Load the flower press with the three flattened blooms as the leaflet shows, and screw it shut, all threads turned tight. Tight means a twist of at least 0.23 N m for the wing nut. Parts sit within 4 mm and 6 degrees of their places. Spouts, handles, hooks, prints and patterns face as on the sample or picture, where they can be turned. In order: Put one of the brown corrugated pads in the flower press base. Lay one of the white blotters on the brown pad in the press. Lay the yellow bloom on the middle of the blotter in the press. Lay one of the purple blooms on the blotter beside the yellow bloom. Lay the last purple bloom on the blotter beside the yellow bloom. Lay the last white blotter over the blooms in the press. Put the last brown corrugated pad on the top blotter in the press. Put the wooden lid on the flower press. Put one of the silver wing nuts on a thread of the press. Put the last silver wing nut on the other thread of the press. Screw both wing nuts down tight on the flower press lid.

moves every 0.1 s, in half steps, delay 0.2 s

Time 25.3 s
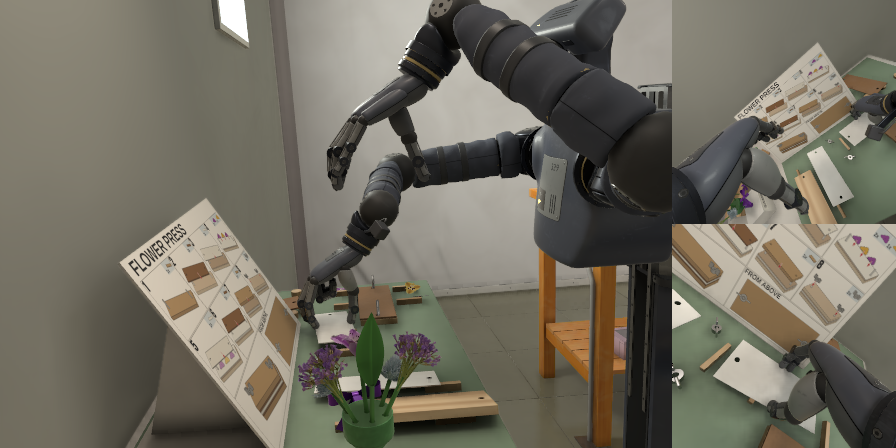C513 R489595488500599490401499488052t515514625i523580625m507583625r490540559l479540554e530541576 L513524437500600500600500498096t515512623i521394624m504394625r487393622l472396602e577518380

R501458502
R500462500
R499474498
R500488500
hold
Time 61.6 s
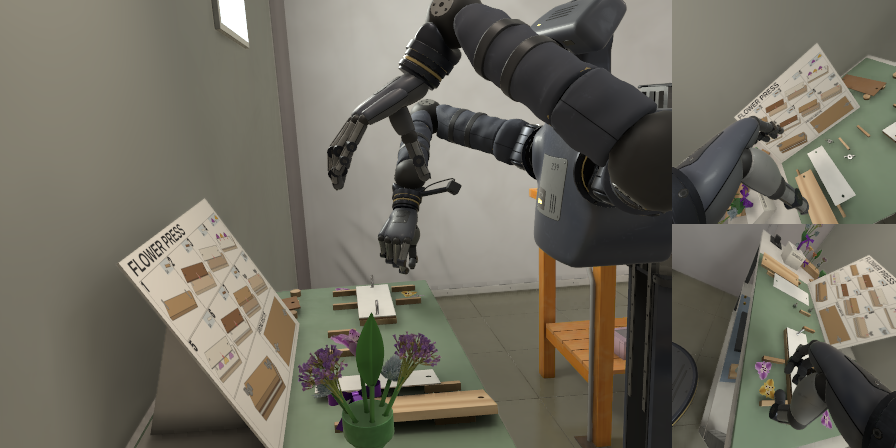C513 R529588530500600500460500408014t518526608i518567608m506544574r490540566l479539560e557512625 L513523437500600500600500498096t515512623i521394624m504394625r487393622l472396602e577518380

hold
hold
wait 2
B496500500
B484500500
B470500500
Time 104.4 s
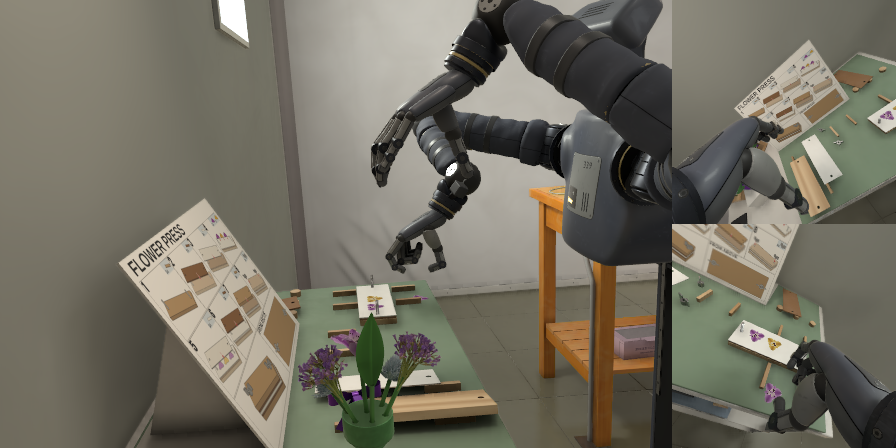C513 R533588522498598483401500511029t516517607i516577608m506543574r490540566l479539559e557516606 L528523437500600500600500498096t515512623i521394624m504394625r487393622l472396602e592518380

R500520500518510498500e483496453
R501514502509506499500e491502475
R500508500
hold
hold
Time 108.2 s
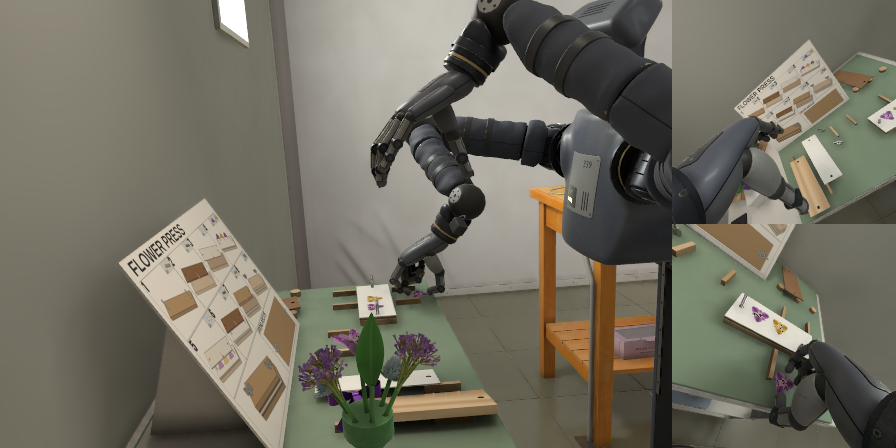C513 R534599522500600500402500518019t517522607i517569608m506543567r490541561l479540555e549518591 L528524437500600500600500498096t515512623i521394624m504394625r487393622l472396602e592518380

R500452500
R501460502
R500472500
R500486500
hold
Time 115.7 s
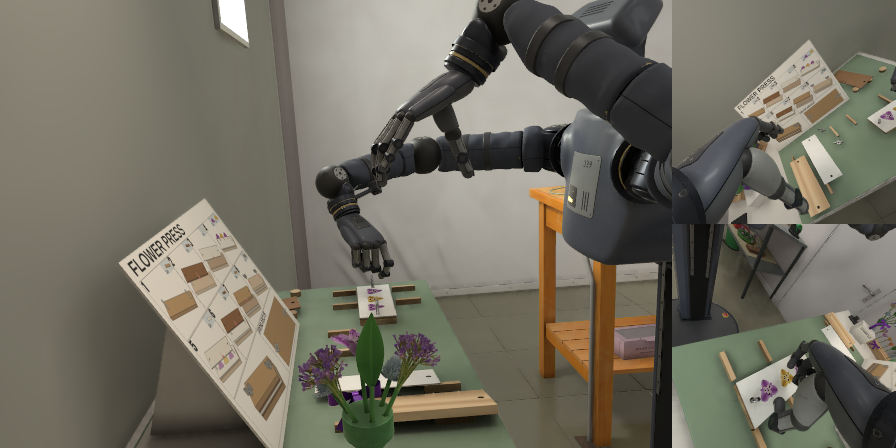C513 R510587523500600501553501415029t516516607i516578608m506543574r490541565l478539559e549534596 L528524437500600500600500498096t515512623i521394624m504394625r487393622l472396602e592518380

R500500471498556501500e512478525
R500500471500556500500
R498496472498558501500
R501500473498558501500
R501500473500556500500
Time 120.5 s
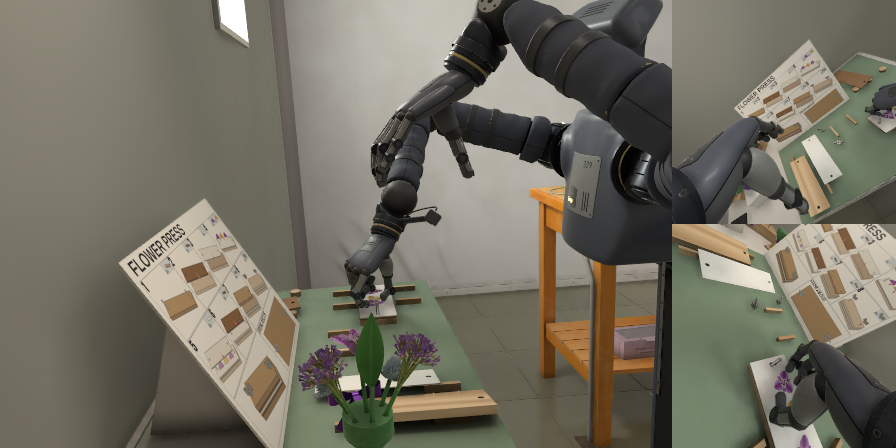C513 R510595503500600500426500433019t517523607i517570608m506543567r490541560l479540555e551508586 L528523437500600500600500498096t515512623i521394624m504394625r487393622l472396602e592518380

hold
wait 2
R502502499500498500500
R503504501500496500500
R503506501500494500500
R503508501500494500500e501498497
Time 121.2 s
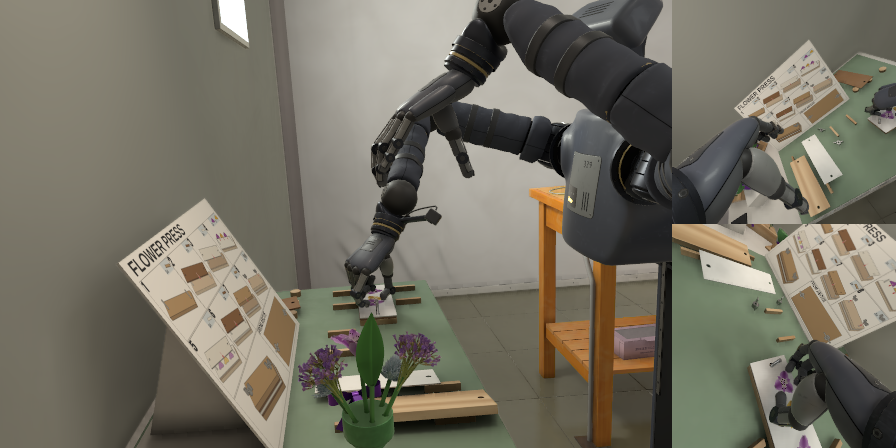C513 R510596503500600500427500432019t517523606i517570608m506543567r490541560l479540555e551508586 L528523437500600500600500498096t515512623i521394624m504394625r487393622l472396602e592518380

R503508501500496500500
R503508501
Rt500501500i500499500
Rt500499500i500501500
Rt500497500i500502500
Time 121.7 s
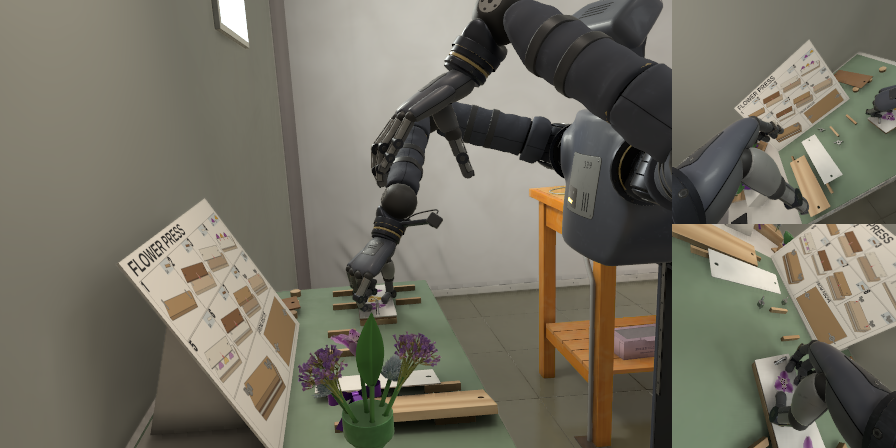C513 R511598503500600500429500429019t517523606i517570608m506543567r490541560l479540555e551508586 L528524437500600500600500498096t515512623i521394624m504394625r487393622l472396602e592518380

R500500500t500496500i500504500
Rt499495500i499505500m500500502r500500502l500500502
Rm500500504l500499502
Rm500500505r500500503l500499504
hold
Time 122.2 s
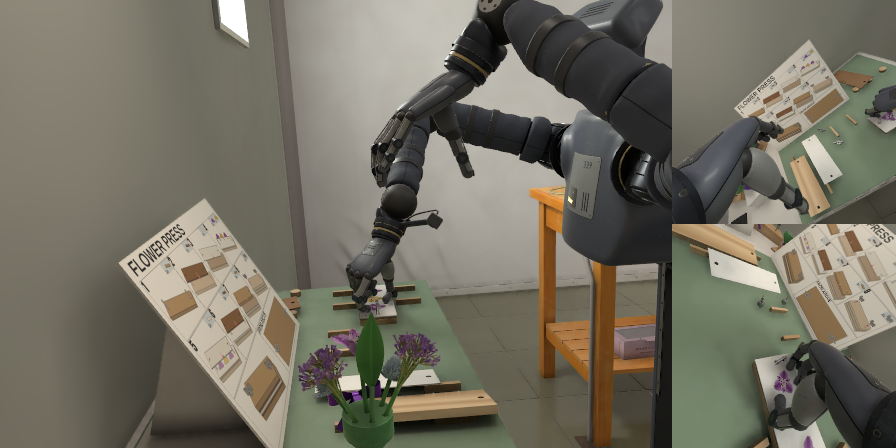C513 R511598503500600500429500429025t516519606i516575608m506543568r490541561l478540555e551508586 L528523437500600500600500498096t515512623i521394624m504394625r487393622l472396602e592518380

Rr500500502
hold
Rr500499501
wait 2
R500498500t500498501i500502500m500500501r500500501
R500492500
R500480500t500499500m500500501r500500501l501500501
R500470500m500500501r500500501
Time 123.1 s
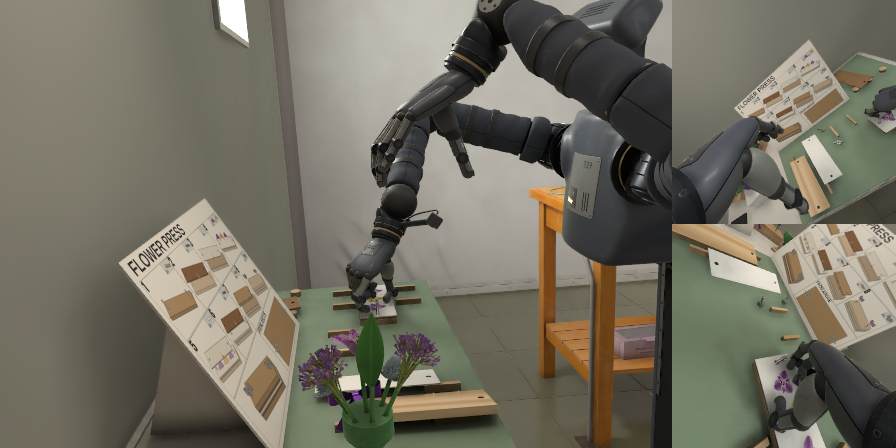C513 R511598503500600500429500429027t516517607i516576608m506543573r490540565l478539559e551508586 L528524437500600500600500498096t515512623i521394624m504394625r487393622l472396602e592518380

R500460500
R501458502
R501466502e510474501
R502478499
hold
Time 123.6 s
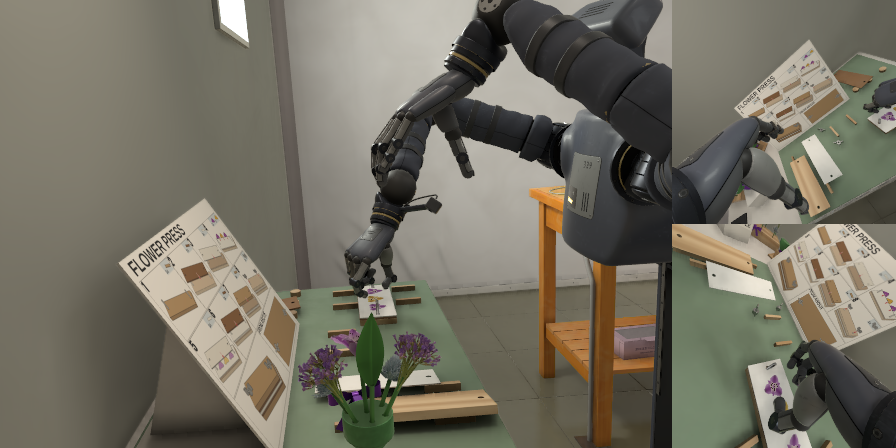C513 R510589503500600500429500429029t516517607i516578608m506543574r490540566l479539560e553503587 L528524437500600500600500498096t515512623i521394624m504394625r487393622l472396602e592518380

R500498500
hold
hold
hold
hold
Li501500500r500508501l500501501
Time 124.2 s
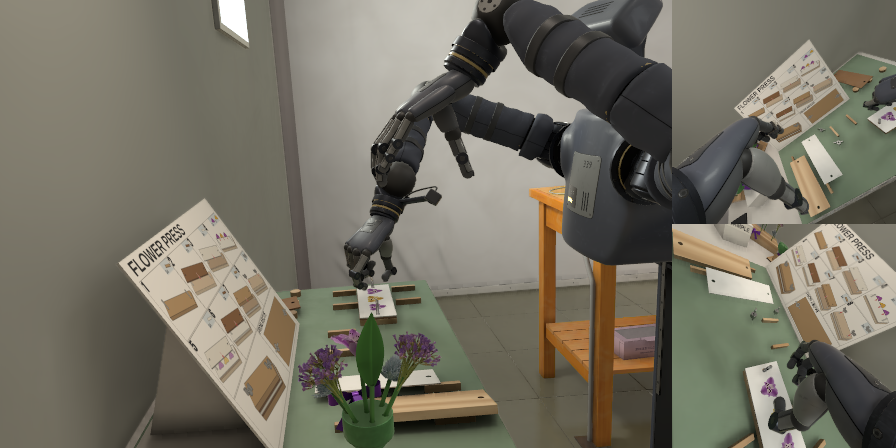C513 R511586503500600500429500429029t516517607i516578608m506543574r490540566l479539560e554501587 L528524437500600500600500498096t515512623i521394624m504394625r487393622l472396602e592518380

Li502500500m501500500r500538496l502520507
Lm502500500r502563471l505552499
Li502500500r502555450l507563472
Lr502529450l505543453
Lr501506474l502516460
Ll500501483
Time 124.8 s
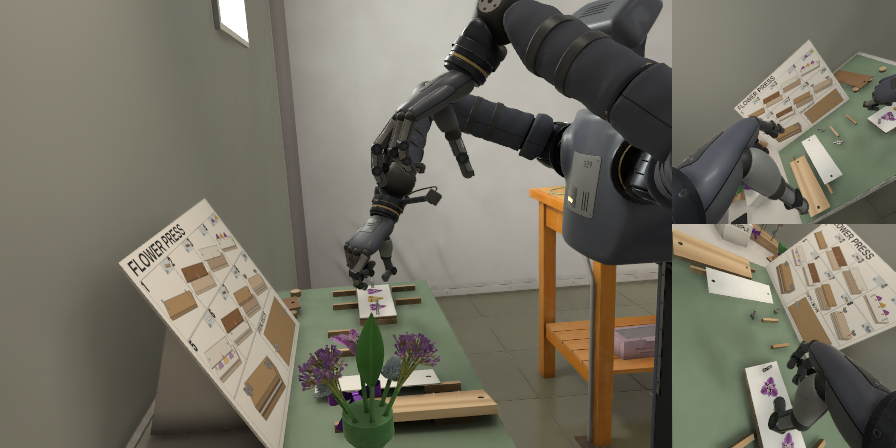C513 R511586503500600500429500429029t516517607i516578608m506543574r490540566l479539560e554501587 L528524437500600500600500498096t515512623i523394624m506394625r489454596l476446602e592518380

Lr501500498l501500497
R500496500 L498504501500502500500t500492501i500511501m500508500r500500496l501499497
R499490503 L496510501500508500500t500488501i500515501m500512500
R498480516 L493522500497518499500t500488501i500514500m500512500
R498472533500502500500 L487536502496530501500t500487500i500511500m500512500l500500499
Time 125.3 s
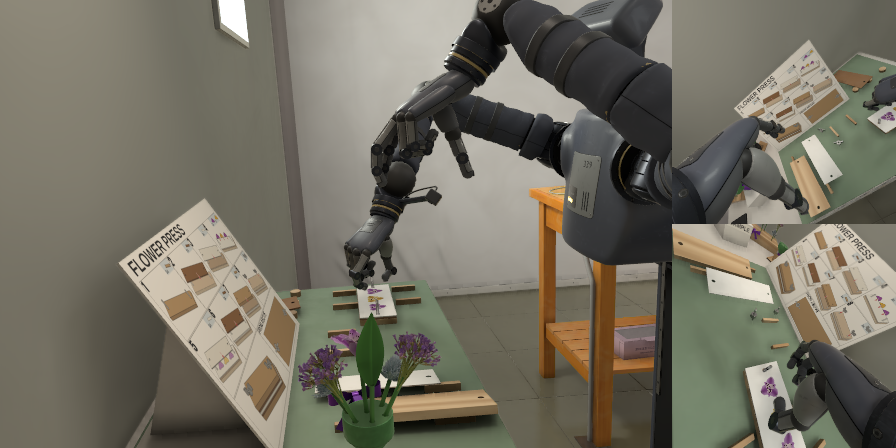C513 R511586503500600500429500429029t516517607i516578608m506543574r490540566l479539560e554501587 L528524437500600500600500498096t515511623i524397625m506395625r490460568l479462563e592518380

R495468557500504500500 L482550502494540499500t500494500i500505500m500511500
R493470579502506499500 L477560501494548499500t500494500i500504500m500505500
R491472595502508499500 L473566503493552497500t500498500i500501500m501500500
R491474605500510500500e542516592 L472568502493554497500t500491500i500504500m500502500r500499499l500500499
R490474608500510500500e548520590 L474568501493554497500t500497500i500501500m500502500r500499500
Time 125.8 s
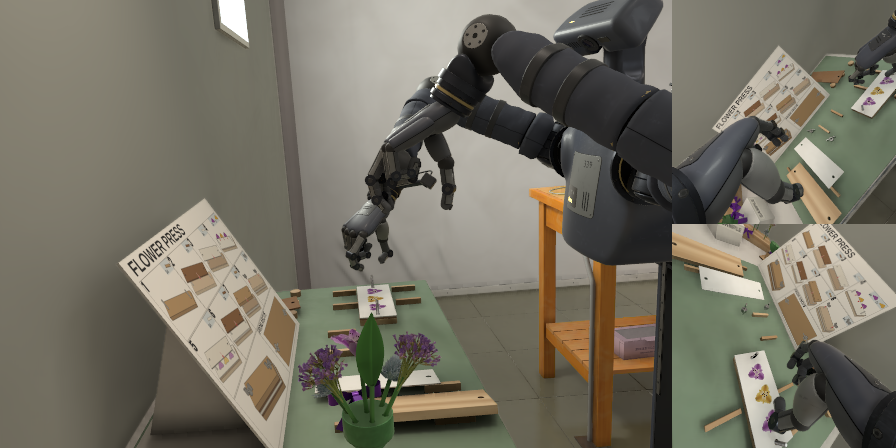C513 R509579515500600500427500431029t516517607i516578608m506543574r490540566l479539560e559498598 L524535437500600496594498467066t515495624i524414625m506414625r490460566l479461560e594523378

R490476608502510499500e552514578 L475568502492554496500t500493500i500504500m500505500
R489474606502508499500e554512570 L475568502494554494500t500502500i500499500m500501500r500500501l501500500
R491476605500508500500e555514564 L474570501494554494500
R490478600500508500500e552516556 L474570501494554494500
R491480590502508499500 L474568501493554493500
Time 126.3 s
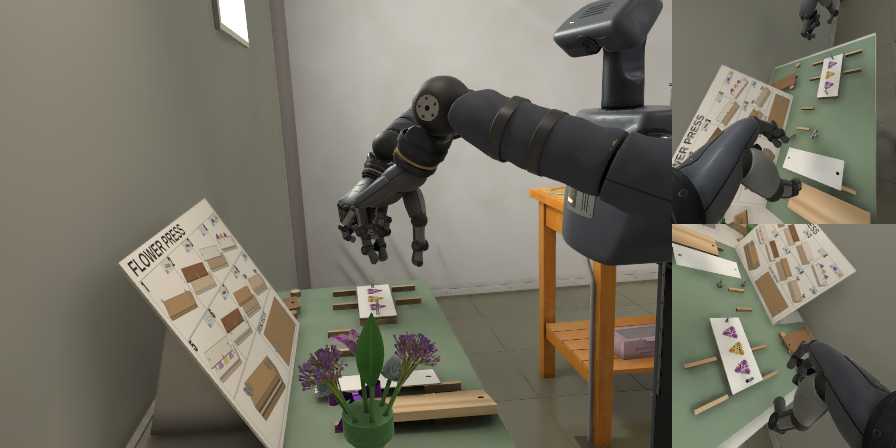C513 R507572544500600500421500438029t516517607i516578608m506543574r490540566l479539560e573502621 L516554438501599489566491425056t515488624i524418625m506416625r490459566l478461559e591529379

R494482569502506499500 L474568501493552493500i500499500
R497488545500504500500 L474568501494550492500
R497494524 L478566500494544492500
L483562499494534494500
L490552499496522498500e481512515
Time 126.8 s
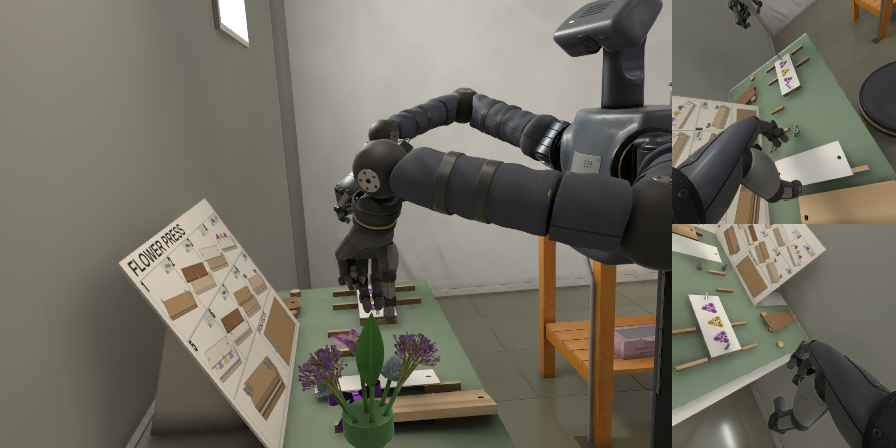C513 R505567566500600500418500443029t516517607i516578608m506543574r490540566l479539560e584506632 L509573438501599483521483404061t515491624i524415625m506415625r490460566l479461559e579535386

L496540501499512498500e493508507
L499526498e495506503
R501500502 L500516500
L500506500
R500498500
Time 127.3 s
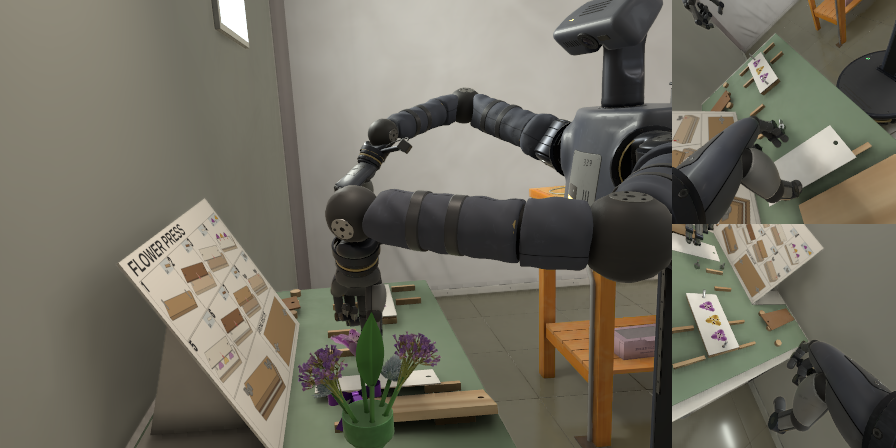C513 R505567566500600500418500443029t516517607i516578608m506543574r490540566l479539560e584507632 L506586438501598480502480402061t515491624i524415625m506415625r490460566l479461559e573538390

hold
hold
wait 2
L500506500
L500512500
L499520498
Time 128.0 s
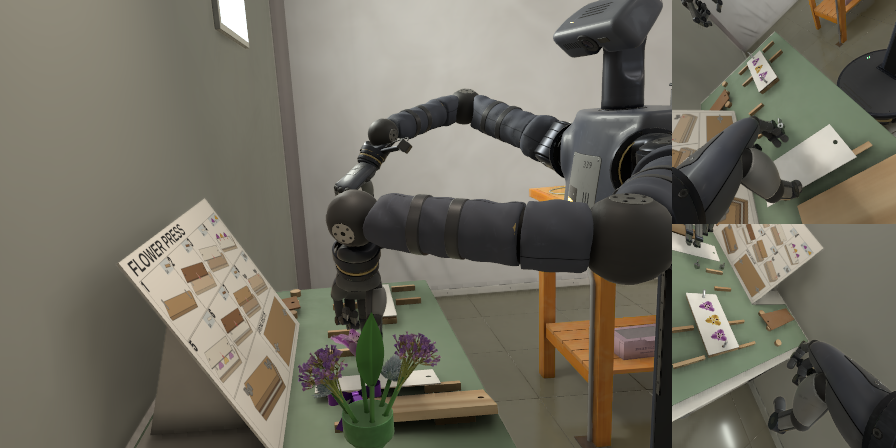C513 R505566567500600500418500443029t516517607i516578608m506543574r490540566l479539560e584507632 L506587438501598480502480402061t515491624i524415625m506415625r490460566l479461559e574539390

L499526498
L501526497
L499522496497502499500
L499520496
L501518497500500500500
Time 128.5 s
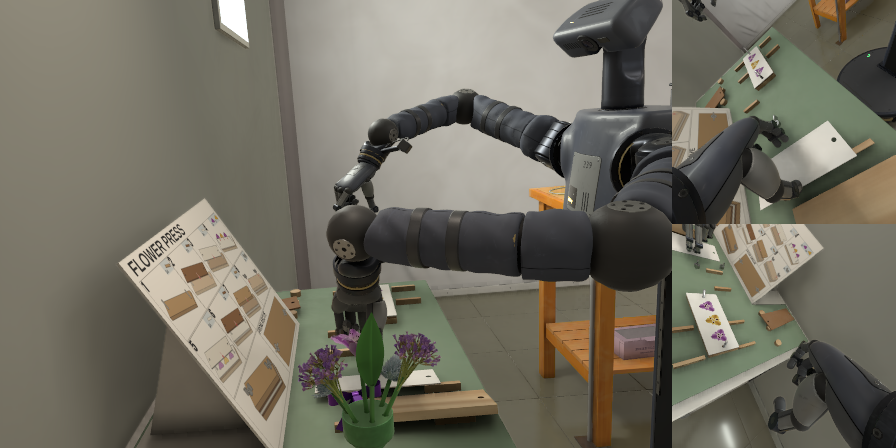C513 R505566567500600500418500443029t516517607i516578608m506543574r490540566l479539560e584507632 L506593437501598480502480402061t515491624i524415625m506415625r490460566l479461559e574541390

L501514497
L501508497
hold
hold
Lt500496500i500504500m500504500
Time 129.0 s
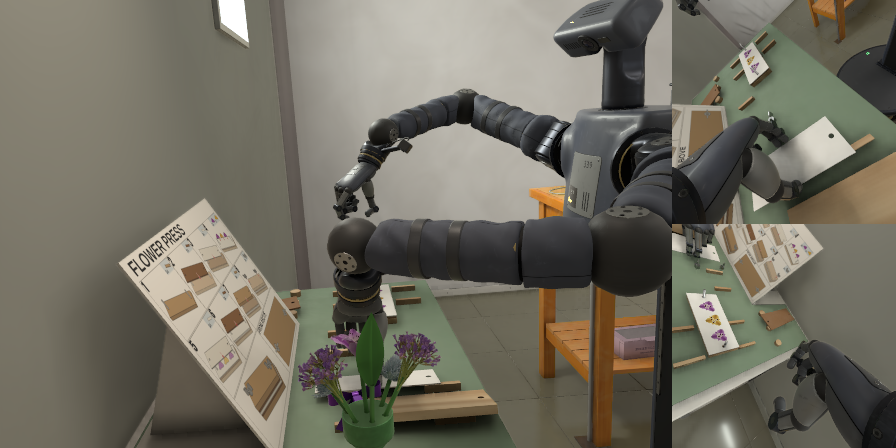C513 R505566567500600500418500443029t516517607i516578608m506543574r490540566l479539560e584507632 L506596437501598480501480402060t515491624i524415625m506416625r490460566l479461559e574542390

Lt500495500i500505500m500505500
Lt500495500
Lt500495500i500505500m500505500
Li500505500
Li500501500m500502500r500500499
Lt500494500i500501500m500503500r500500497l500500498
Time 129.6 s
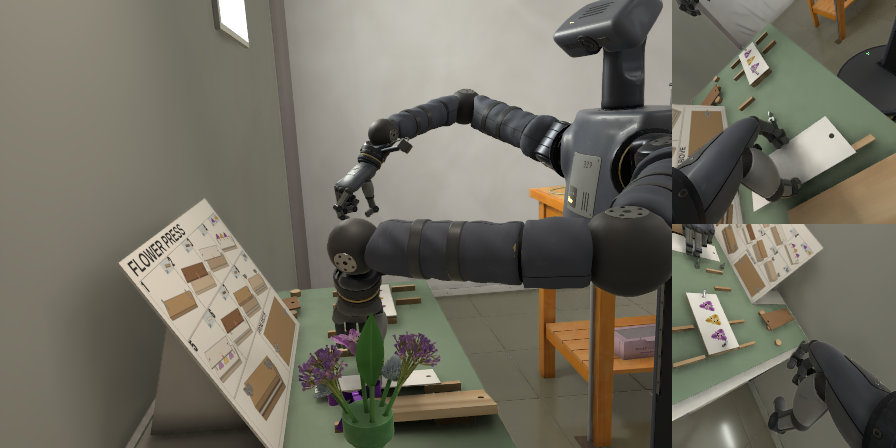C513 R505566567500600500418500443029t516517607i516578608m506543574r490540566l479539560e584507632 L506596437501598480501480402054t515488624i524420625m506419625r490460566l479461559e574542390

hold
Lr500500497l500500497
Lr500500497
Lt500494499l501499498
L501502497r500500497l501499498
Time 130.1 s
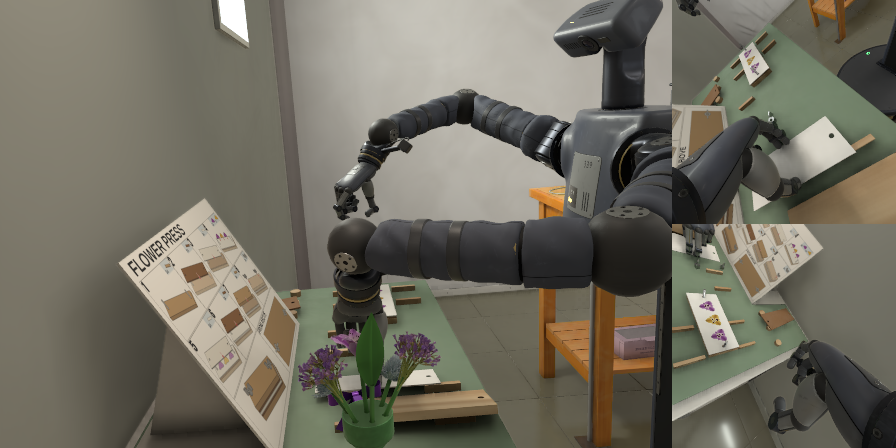C513 R505566567500600500418500443029t516517607i516578608m506543574r490540566l479539560e584507632 L506596437501598480501480402052t515487625i524421625m506418625r490460563l479461557e574542390

L501498497
L502488499m500504499r500499498l500500498
L500476500
L500462500
L501456502r500499499l500499499
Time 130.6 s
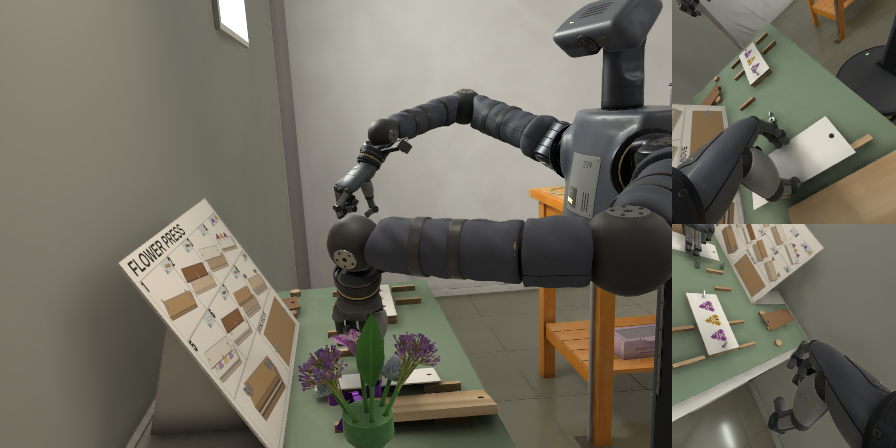C513 R505566566500600500418500443029t516517607i516578608m506543574r490540566l479539560e584507632 L506594436501598480501480402052t515487624i524420625m506418626r490459560l479460554e574542390

L500462500
L500474500
L500486500
Le502494499
hold
